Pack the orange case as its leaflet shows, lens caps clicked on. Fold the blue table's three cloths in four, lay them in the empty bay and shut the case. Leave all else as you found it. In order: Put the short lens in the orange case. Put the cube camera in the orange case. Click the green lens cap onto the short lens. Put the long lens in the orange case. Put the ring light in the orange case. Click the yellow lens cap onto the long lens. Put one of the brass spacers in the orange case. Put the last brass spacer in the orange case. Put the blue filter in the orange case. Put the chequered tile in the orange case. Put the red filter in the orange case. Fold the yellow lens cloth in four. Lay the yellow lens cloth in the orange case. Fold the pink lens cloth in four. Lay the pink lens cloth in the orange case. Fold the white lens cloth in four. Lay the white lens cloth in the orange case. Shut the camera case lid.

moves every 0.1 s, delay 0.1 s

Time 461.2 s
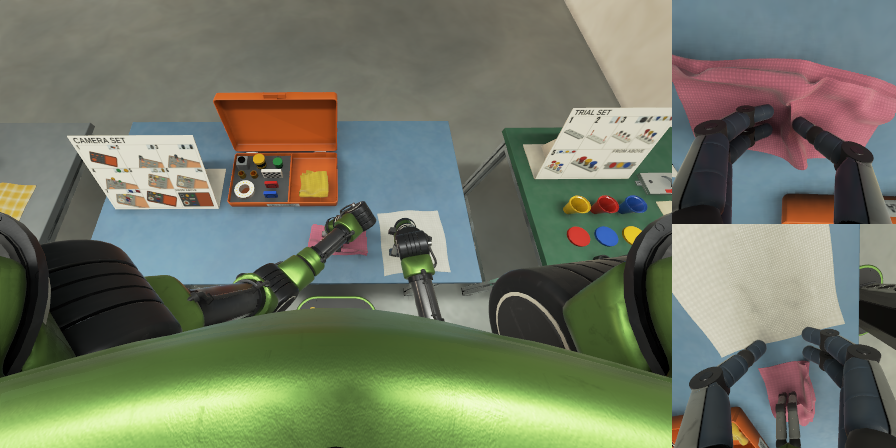C568 R549715319500600503483503402039t500471646i512528647m488528646e556646215 L499734329501600499400501507019t500518642i512481645m488481645e459650269 E500569

Lt500501501i500500501m500500501
Lt500503501i500498501m500498501
L500501499t500505502i500497501m500497501
Lt500505502i500497501
Lt500502501i500500501m500499501
L499502499t500496499i500505499m500504499
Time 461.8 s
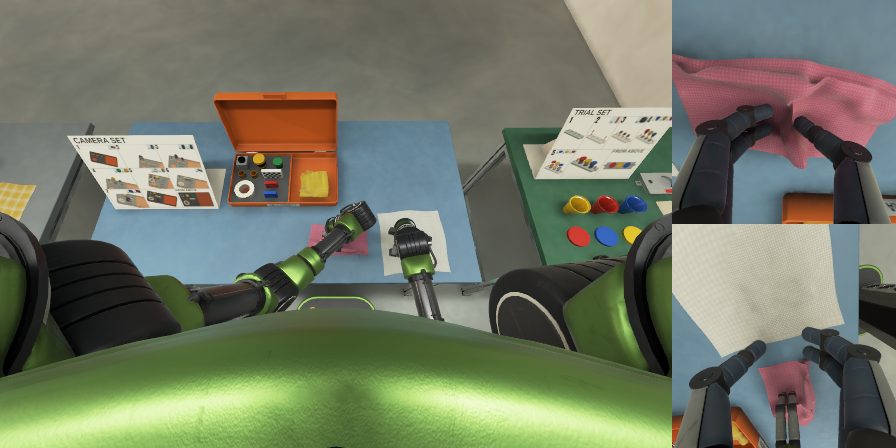C568 R549715319500600503483503402039t500471646i512528647m488528646e556646215 L499734329501600500400501507023t500520644i512480646m488480646e459650269 E500569

Lt500491497i500508498m500508498
Lt500490497i500509498m500509498
hold
Lt500498500i500503500m500503500
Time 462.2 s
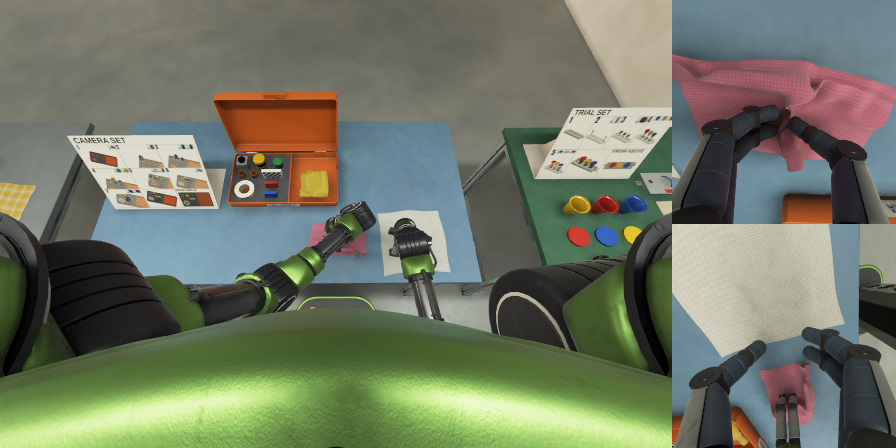C568 R549715319500600503483503402039t500471646i512528647m488528646e556646215 L499734329501600499400501507006t500511642i512488644m488488644e459650269 E500569

Lt500501502i500500501m500500501
Lt500503502i500498501m500498501
Lt500503502i500498501m500498501
Li500498501m500498501
Lt500503501
Lt500504501i500498501m500498501
Lt500504502
hold
Li500498501m500498501
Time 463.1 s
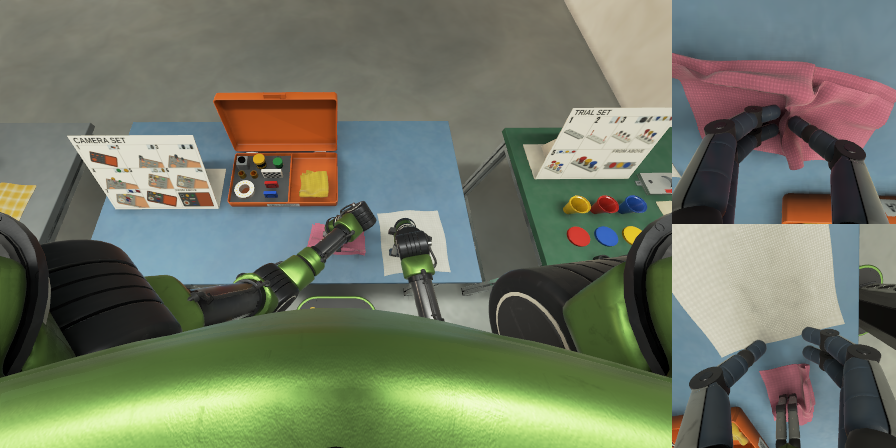C568 R549715319500600503483503402039t500471646i512528647m488528646e556646215 L499734329501600500400501507009t500513644i512487645m488487645e459650269 E500569

hold
Li500498501m500498501
L499502499500500499500
Lt500500501i500501500m500500501
Lt500495499i500504499m500504499
L499502499500500499500t500491496i500508497m500508497
Lt500491496i500508497m500508497
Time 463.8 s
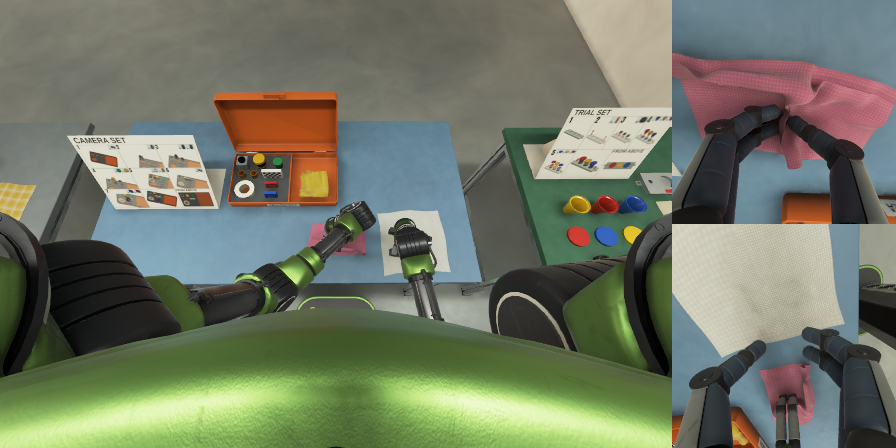C568 R549715319500600503483503402039t500471646i512528647m488528646e556646215 L499734329502600500400502507005t500511644i512489645m488488645e459650269 E500569

L499501499500500499500t500493497i500506498
hold
L499500499500500499500m500504499
hold
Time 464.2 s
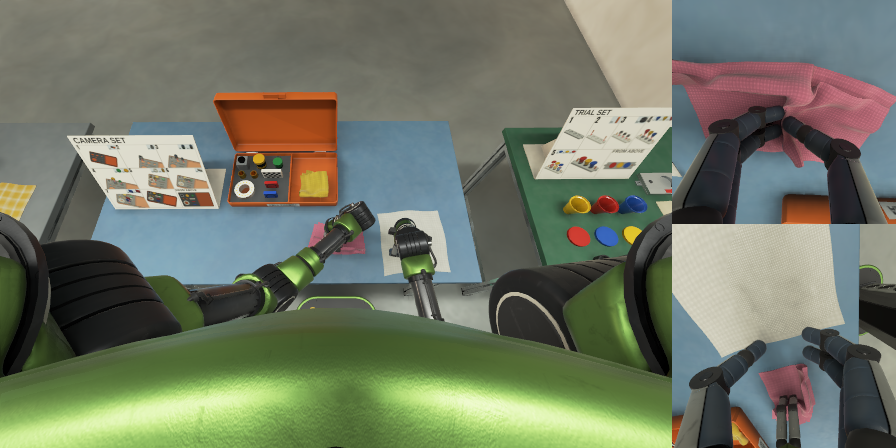C568 R549715319500600503483503402039t500471646i512528647m488528646e556646215 L499734329503600499400503507000t500507642i512492644m488491644e459650269 E500569

Li500505499m500505499
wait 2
Lt500494498i500505498m500505498
hold
L499499499
L499496499i500506498
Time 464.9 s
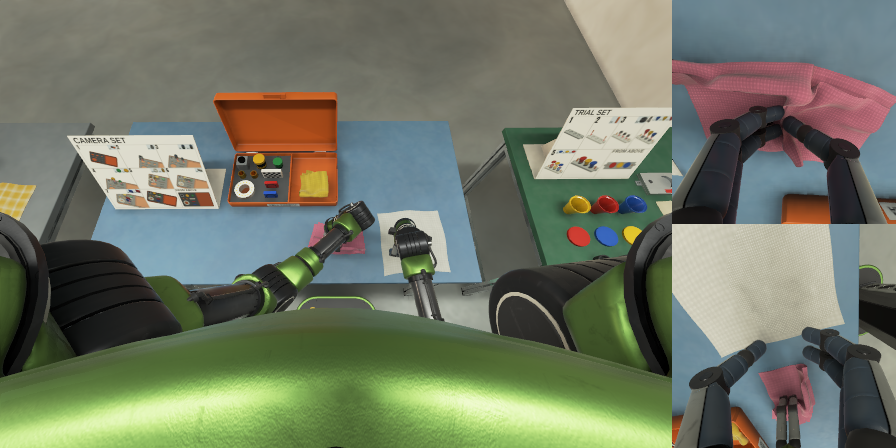C568 R549715319500600503483503402039t500471646i512528647m488528646e556646215 L499734329503600499400503507000t500507642i512492645m488492645e458650269 E500569

L500492499500500501500
L500488499500500502500
L500486499m500506498
L500484499500500502500
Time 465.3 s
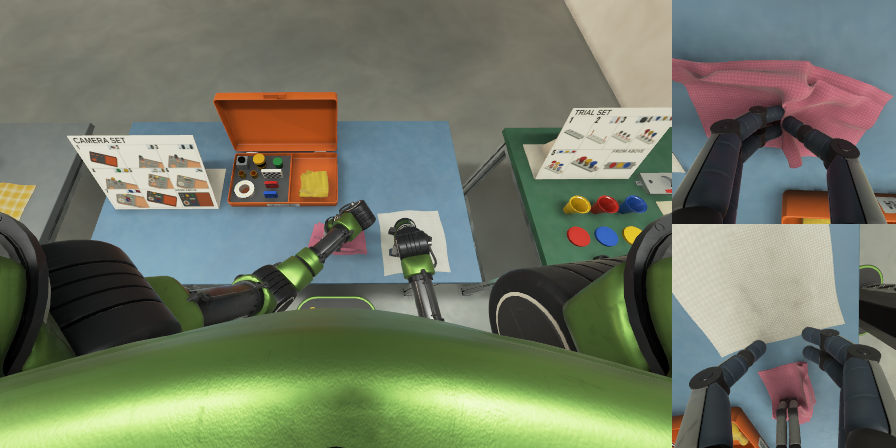C568 R550715319500600503483503402039t500471646i512528647m488528646e556646215 L499732329502600499400502507000t500507642i512492645m488492645e458650268 E500569

L500481499500500502500
L500478499t500493498
L499475499501500501500
L499471499503500499500
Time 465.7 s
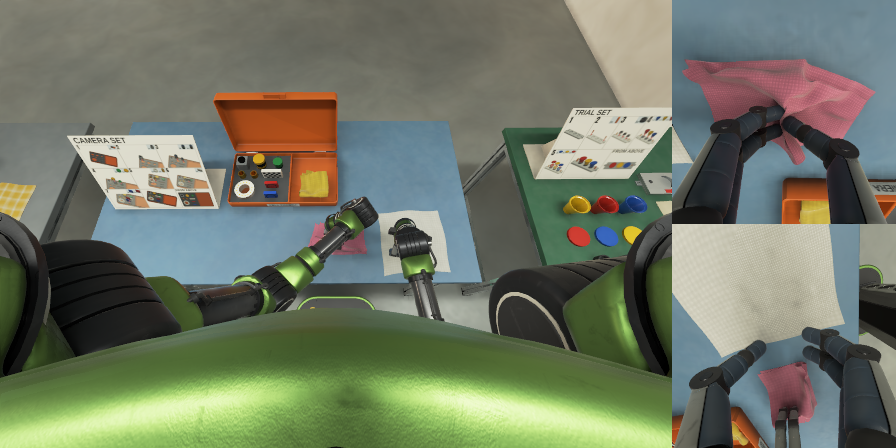C568 R549715319500600503483503402039t500471646i512528647m488528646e556646215 L499726329500600499400500507000t500507643i512492645m488492645e458650268 E500569

L498468499504500498500t500493497i500507498
L498465500505501496500i500508497m500507497
L497464500506502496500
L497464501507504496500
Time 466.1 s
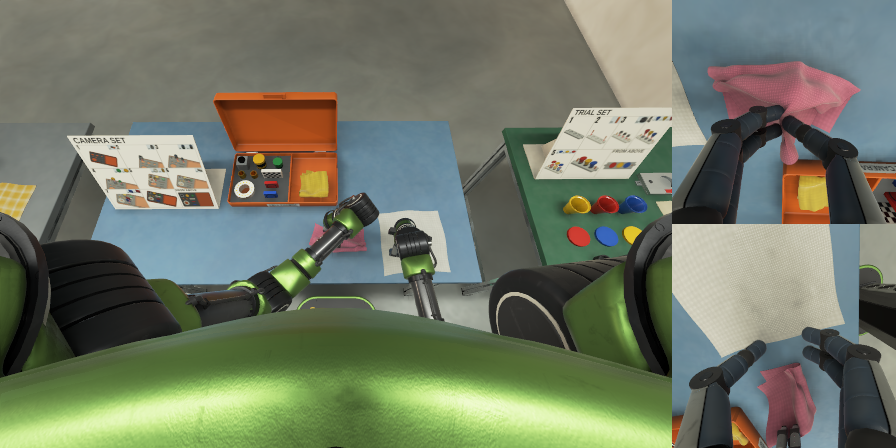C568 R549715319500600503483503402039t500471646i512528647m488528646e556646215 L499715329503600504400503508000t500507643i512492646m488492645e454651264 E500569

L497467501507506496500
L497470502507507497500
L496474502506509498500
L495477505506510500500
